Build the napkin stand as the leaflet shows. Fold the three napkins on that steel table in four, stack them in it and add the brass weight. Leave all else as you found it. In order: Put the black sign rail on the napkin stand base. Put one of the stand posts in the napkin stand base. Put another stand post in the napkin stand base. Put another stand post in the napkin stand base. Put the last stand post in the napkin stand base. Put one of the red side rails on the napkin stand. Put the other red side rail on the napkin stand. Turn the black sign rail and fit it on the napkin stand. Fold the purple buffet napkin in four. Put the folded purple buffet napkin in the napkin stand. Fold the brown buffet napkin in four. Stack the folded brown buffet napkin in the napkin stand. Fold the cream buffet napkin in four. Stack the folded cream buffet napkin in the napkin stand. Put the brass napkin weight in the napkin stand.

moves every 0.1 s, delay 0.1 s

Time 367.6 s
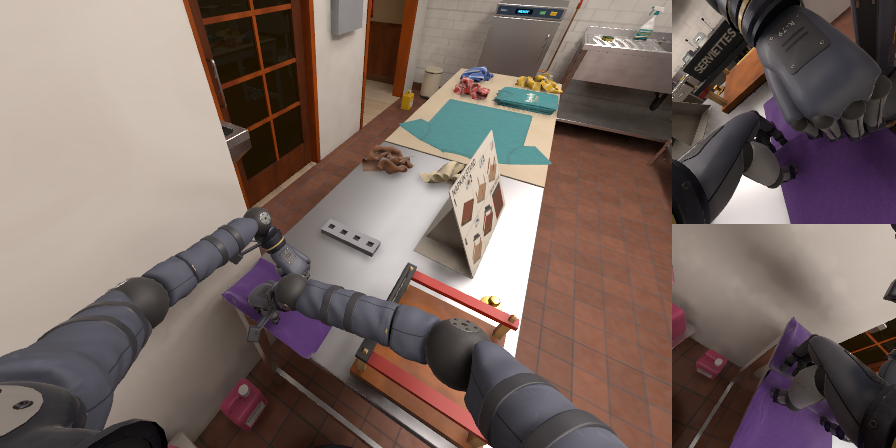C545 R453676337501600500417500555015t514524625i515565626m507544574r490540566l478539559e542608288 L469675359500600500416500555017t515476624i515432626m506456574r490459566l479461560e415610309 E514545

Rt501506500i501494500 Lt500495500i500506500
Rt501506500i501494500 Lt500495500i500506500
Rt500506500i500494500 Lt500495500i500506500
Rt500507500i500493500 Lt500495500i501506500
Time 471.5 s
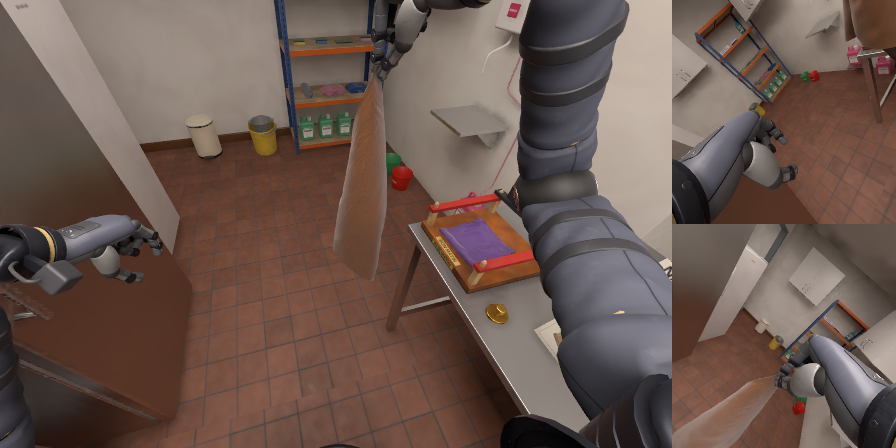C545 R514534357480593532450463578000t514541625i517551626m506545562r490543556l478542551e576567329 L417600324504598517473517405020t515478624i515428626m506457574r490460566l479461559e396622250 E485545

B576501498
B575500498
B574500497
B574500499
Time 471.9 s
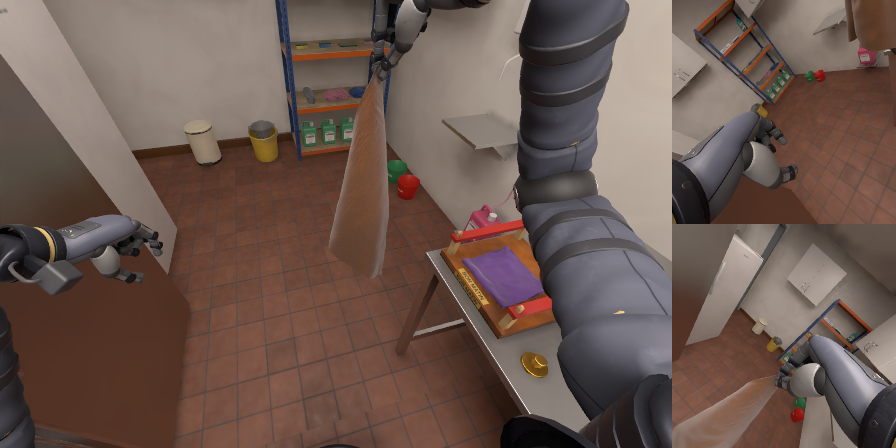C545 R514534357480593531450463578000t514541625i517551626m506545562r490543556l478542551e576567329 L417600324504598517473517405020t515478624i515428626m506457574r490460566l479461559e396622250 E485545

B573500500
B571500499
B570500499
B569500500
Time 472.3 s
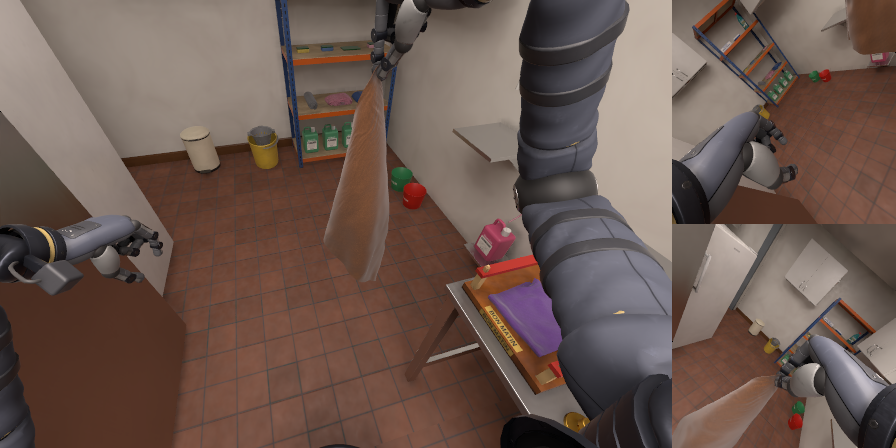C545 R514534357480593531450463578000t514541625i517551626m506545562r490543556l478542551e576567328 L417600324504598517473517405020t515478624i515428626m506457574r490460566l479461559e396622250 E485545

B566500500
B564500500
B562500500
B559500500
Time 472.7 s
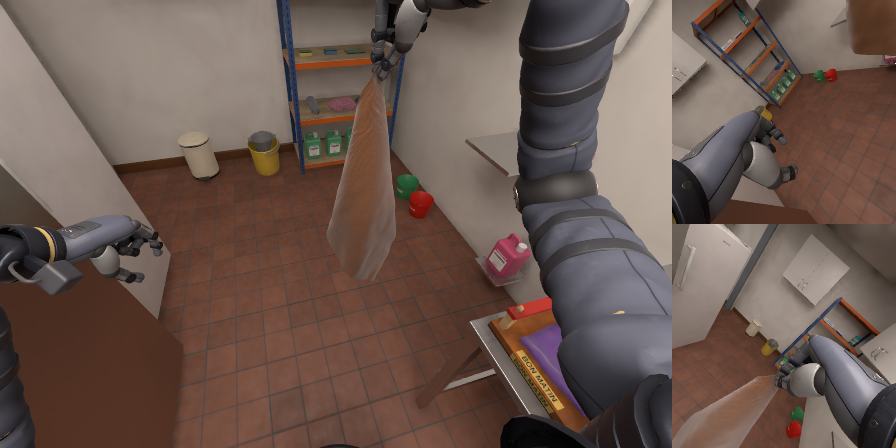C545 R514534357480593531450463578000t514541625i517551626m506545562r490543556l478542551e576567328 L417600324504598517473517405020t515478624i515428626m506457574r490460566l479461559e396622250 E485545

B556500500
B554500500
B551500500
B548500500
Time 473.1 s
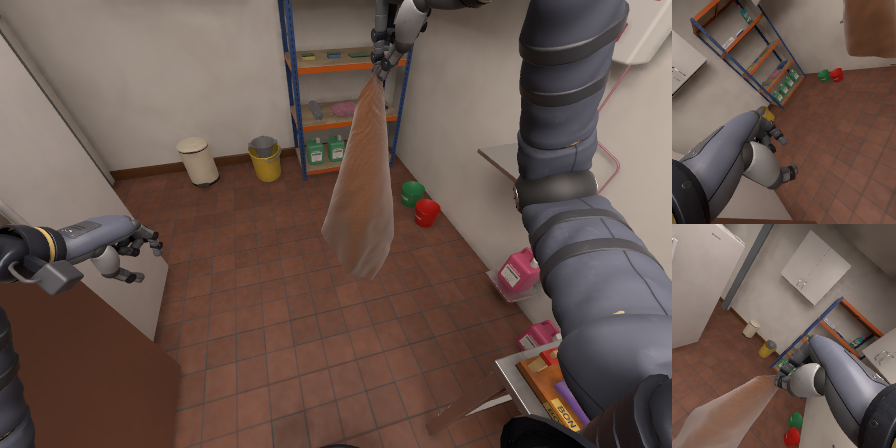C545 R514534357480593531450463578000t514541625i517551626m506545562r490543556l478542551e576567331 L417600324504598517473517405020t515478624i515428626m506457574r490460566l479461559e395622253 E485545

B544500500
B541500499
B537500499
B533500500
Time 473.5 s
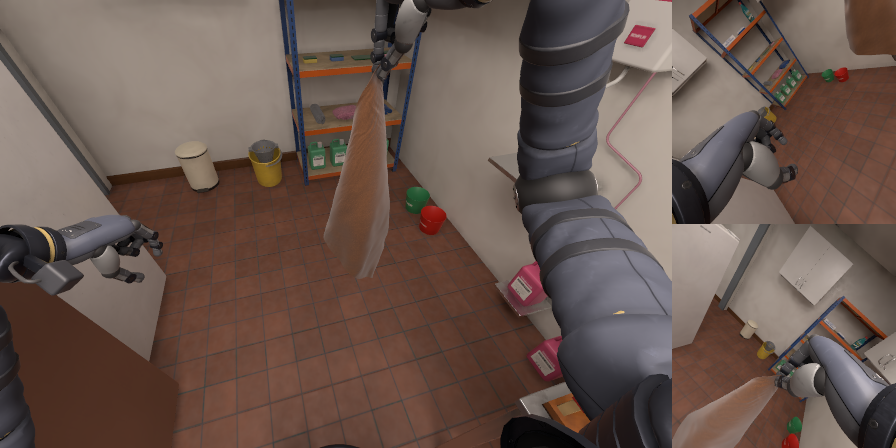C545 R514534357480593531450463578000t514541625i517551626m506545562r490543556l478542551e576567330 L417600324505598517473517405020t515478624i515428626m506457574r490460566l479461559e396622252 E485545

B529500500
B526500500
B522500500
B518500500
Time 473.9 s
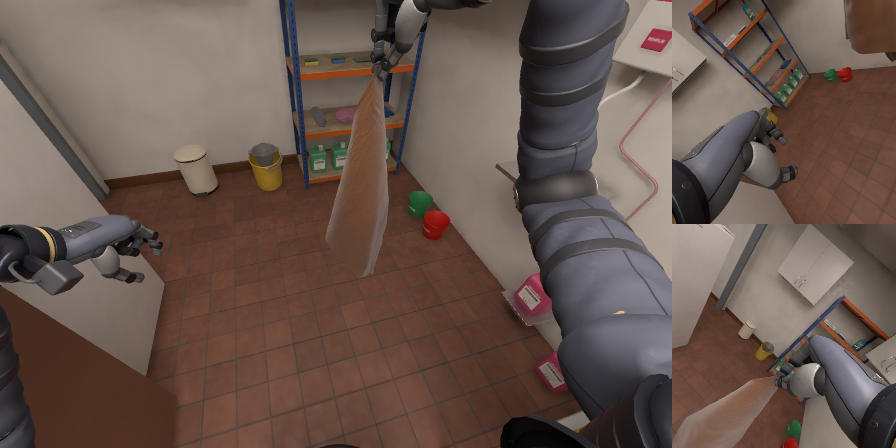C545 R514534357480593531450463578000t514541625i517551626m506545562r490543556l478542551e576567328 L417600324504598517473517405020t515478624i515428626m506457574r490460566l479461559e396622250 E485545

B514500501
B510500501
B505500501
B502500500
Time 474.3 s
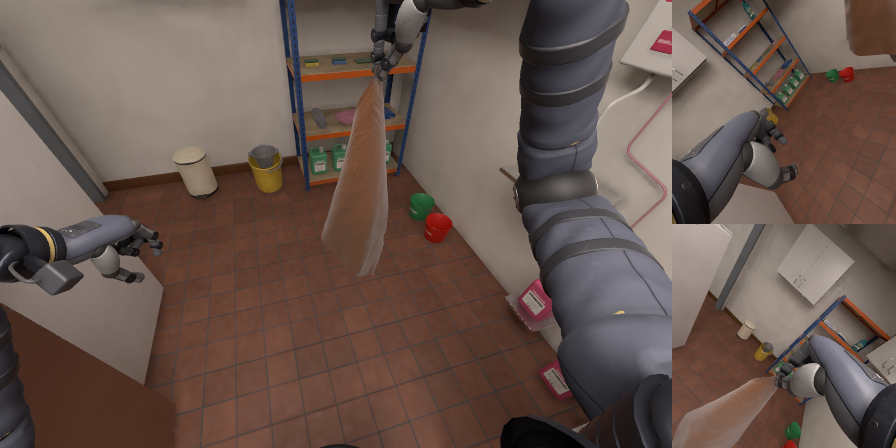C545 R514534357480593531450463578000t514541625i517551626m506545562r490543556l478542551e576567328 L417600324504598517473517405020t515478624i515428626m506457574r490460566l479461559e396622250 E485545

B504500496
B509500490
B514500481
B519500474
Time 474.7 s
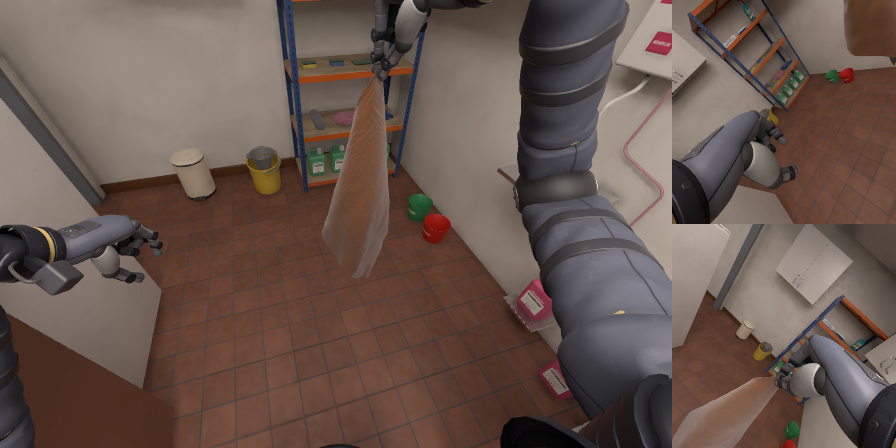C545 R514533357480593532450462578000t514541625i517551626m506545562r490543556l478542551e576567330 L417600324504598517473518405020t515478624i515428626m506457574r490460566l479461559e396622252 E485545

R501501503 L501501503 B525500467
B530499460
L501500501 B534499453
R502501501 B539498448
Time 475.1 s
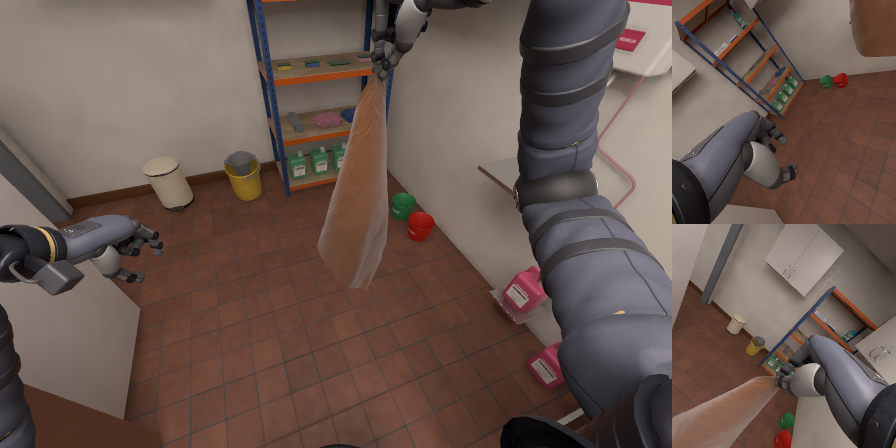C545 R514533357480593532450463578000t514541625i517551626m506545562r490543556l478542551e577567329 L417600324505598517473518405020t515478624i515428626m506457574r490460566l479461559e396622251 E485545

B543498443
B547497438
B550497434
L501500501 B554496430
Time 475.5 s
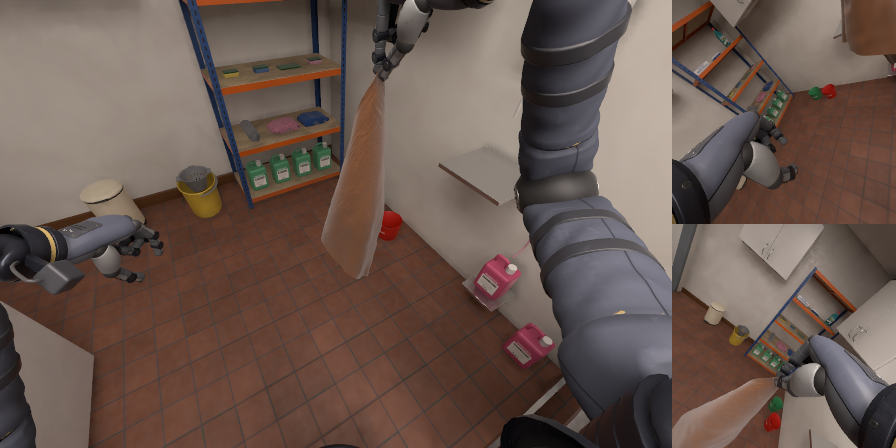C545 R515534357480593532450463578000t514541625i517551626m506545562r490543556l478542551e577567329 L417600324505598517473518405020t515478624i515428626m506457574r490460566l479461559e396622251 E485545

R502500501 B556496427
L502500501 B559496424
B561495422
B563495418
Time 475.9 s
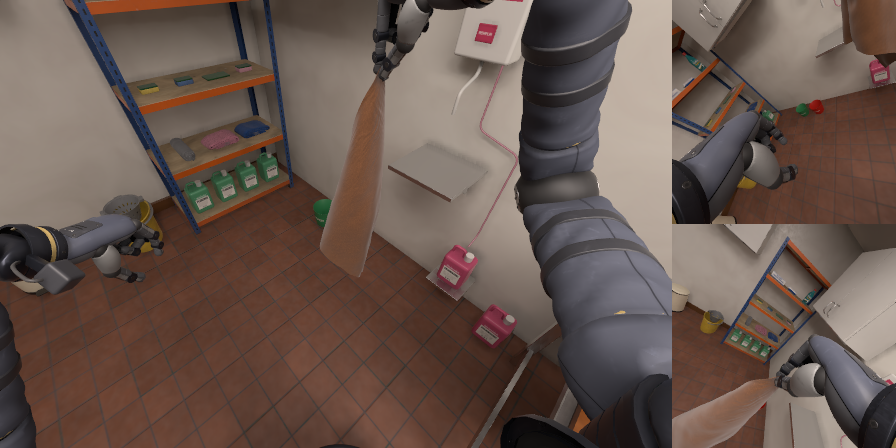C545 R515534357480593532450463578000t514541625i517551626m506545562r490543556l478542551e577567329 L417600324505598517473517405020t515478624i515428626m506457574r490460566l479461559e396622251 E485545

B564495418
B565495418
B565494416
B565494416
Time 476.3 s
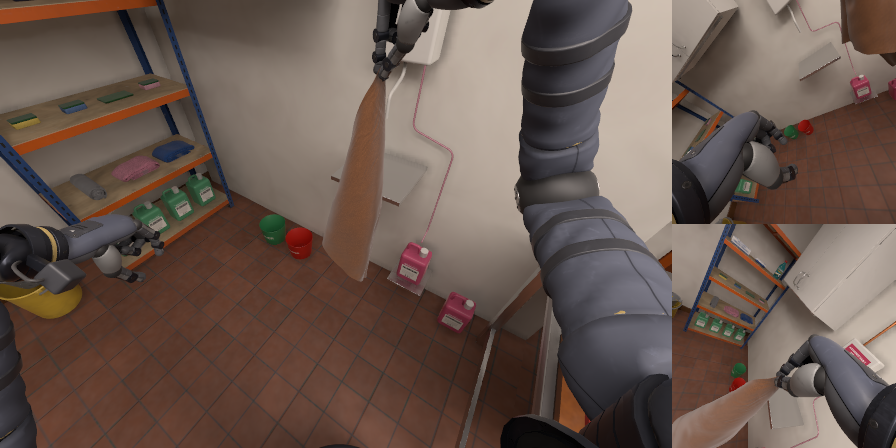C545 R515534357480593532450463578000t514541625i517551626m506545562r490543556l478542551e577567328 L417600324505598517473517405020t515478624i515428626m506457574r490460566l479461559e397622251 E485545

L502499500 B564494419
B564495421
B562495422
B560495424
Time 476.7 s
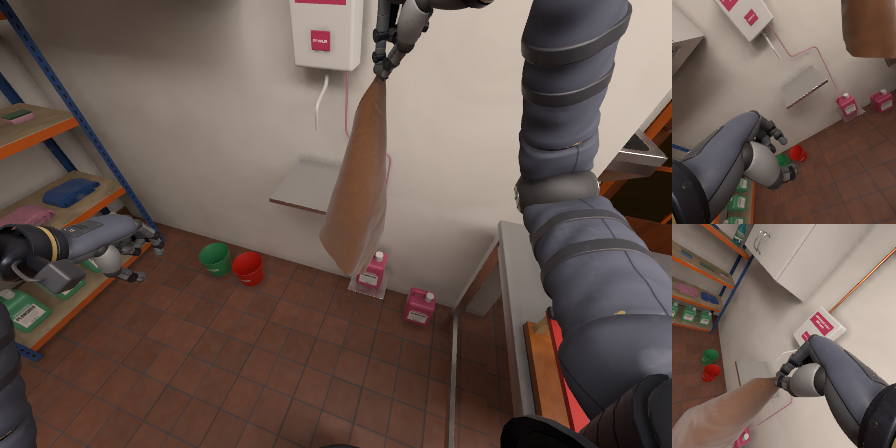C545 R515534357480593531450463578000t514541625i517551626m506545562r490543556l478542551e577567328 L417600324505598517473517405020t515478624i515428626m506457574r490460566l479461559e396622251 E485545

B558495426
B556495430
L501499499 B553496434
B549496439
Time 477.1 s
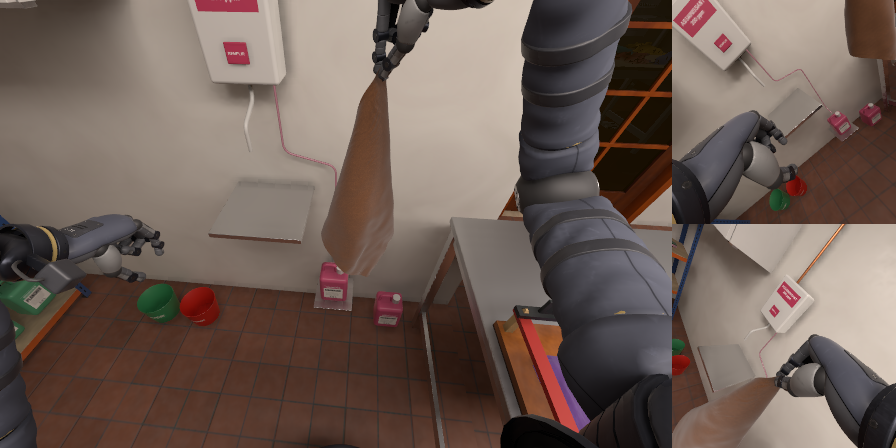C545 R515534357480593531450463578000t514541625i517551626m506545562r490543556l478542551e579567329 L417600324505598517473517405020t515478624i515428626m506457574r490460566l479461559e397622256 E485545

R500499498 B545496443
B542497448
L501499498 B538497456
B533498461
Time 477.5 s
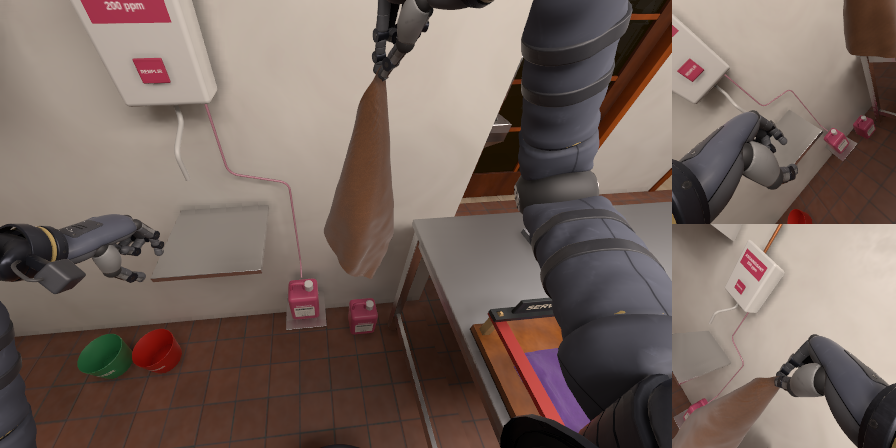C545 R515534357480593531450463578000t514541625i517551626m506545562r490543556l478542551e578567329 L417600324505599517473517405020t515478624i515428626m506457574r490460566l479461559e396622254 E485545

B528498467
R499499498 L500499497 B523498475
B518499481
B513499488
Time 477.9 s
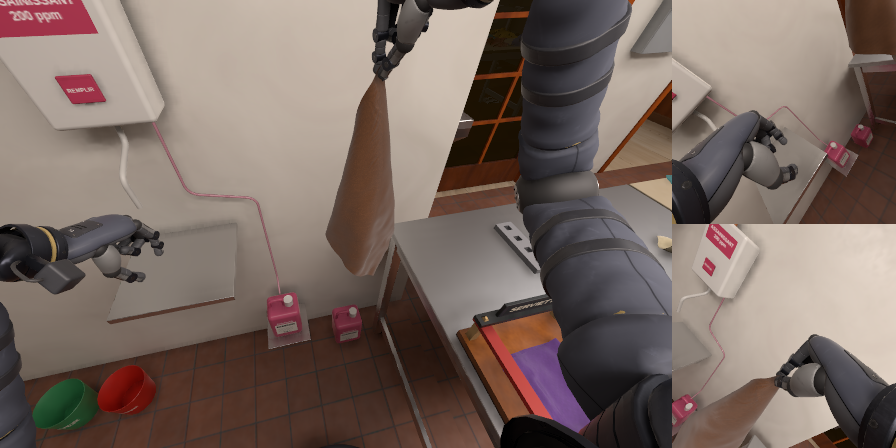C545 R515534357480593531450463578000t514541625i517551626m506545562r490543556l478542551e576567328 L417600324504599517473517405020t515478624i515428626m506457574r490460566l479461559e396622250 E485545

L498499498 B507499493
R499499498 B504499497
B511499498
L501500499 B526499498
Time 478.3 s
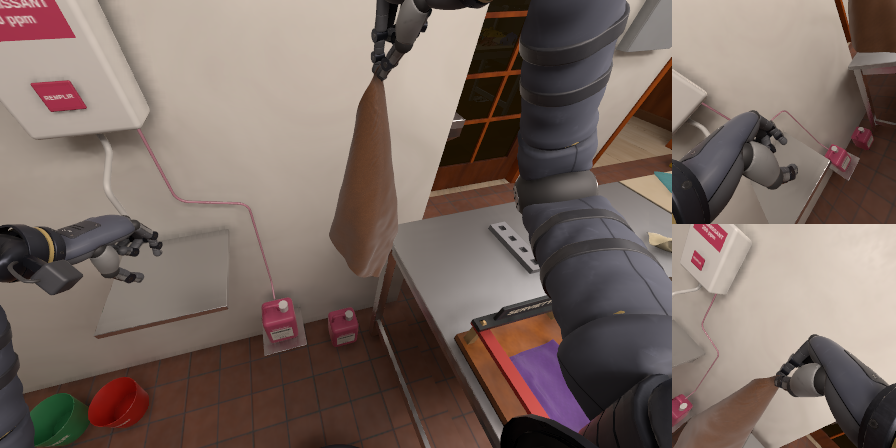C545 R514534357480593531449463578000t515541625i517551626m506545562r490543556l478542551e576567328 L417600324504599517473517405020t515478624i515428626m506457574r490460566l479461559e396622250 E485545

B540499504
B546500509
B544500510
B533500509
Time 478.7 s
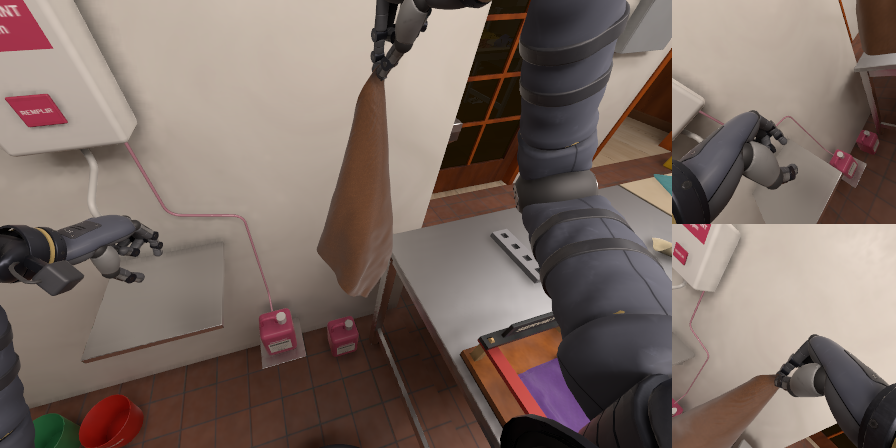C545 R514534357480593532450462578000t515541625i517551626m506545562r490543556l478542551e576567329 L417600324504598517473518405020t515478624i515428626m506457574r490460566l479461559e395622250 E485545

B517500509
B505500503
B503500488
B507500469
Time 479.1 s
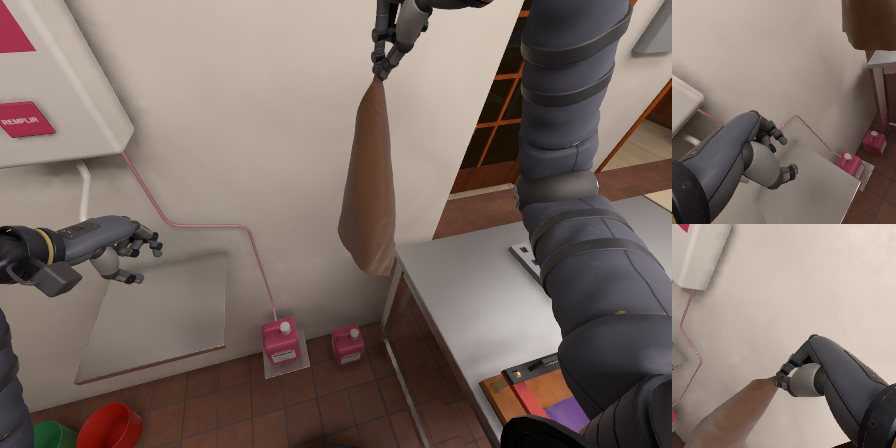C546 R514534355480593531449463578000t515541625i517551626m506545562r490543556l478542551e577566325 L417601322505599516473517405020t515478624i515428626m506457574r490460566l479461559e397622246 E485545

R503500502 B511500457
L501504511 B515500449
B518499442
R501500501 L500500501 B520499435
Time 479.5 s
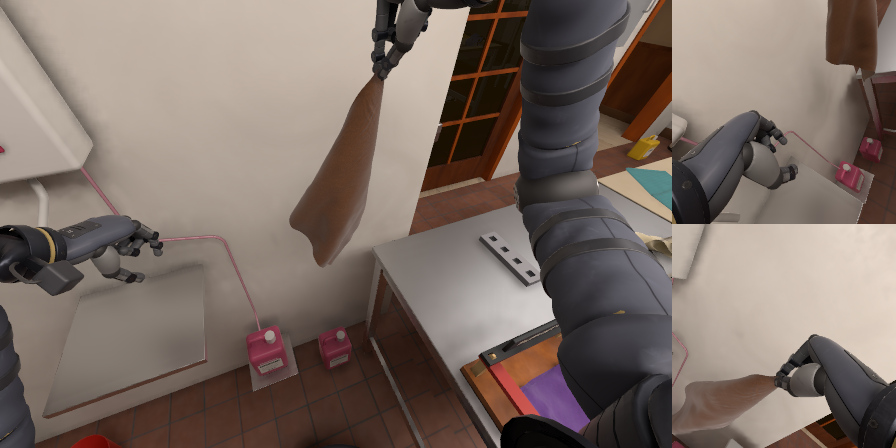C545 R514533357480593532450462578000t515541625i517551626m506545562r490543556l478542551e578567330 L417600324504598517473518405020t515478624i515428626m506457574r490460566l479461559e396622255 E485545

L502497496 B521499431
B521499428
B521499426
B521499427
